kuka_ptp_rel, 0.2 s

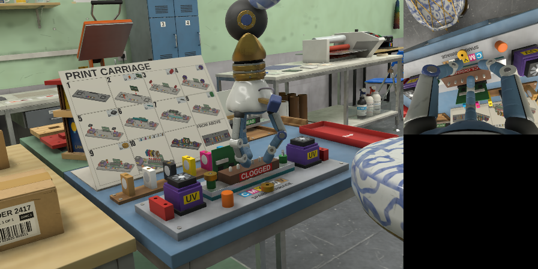R joints -18 21 22 125 -13 37 5, 351 217 73, 0 0 -100, 73 69 -1, 33, tips 0 -25 146, 21 12 146, -21 12 146. Torso joints 517. Base. Camera -181 703 304, 80 -55 -24, -59 -81 -8

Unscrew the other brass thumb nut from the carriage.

PTP_REL {A1 -4.74, A2 0.29, A3 -4.80, A4 -1.86, A5 2.93, A6 0.94, A7 18.51}
GRIP(33.2)
